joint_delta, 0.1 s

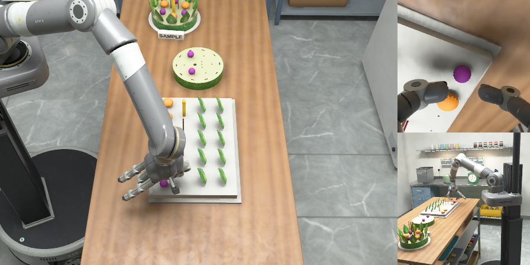R joints 39 61 -36 76 16 81 78, 388 -517 70, -1 21 -98, -100 6 3, 35, tips 0 -31 158, 30 125 157, 0 28 160, -30 123 159. Torso joints 867. Base. Camera 183 -1234 1293, 25 55 -80, 92 -40 1

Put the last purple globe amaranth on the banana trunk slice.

R500518505504521471505499t500500500i500500500m500501500r500503497
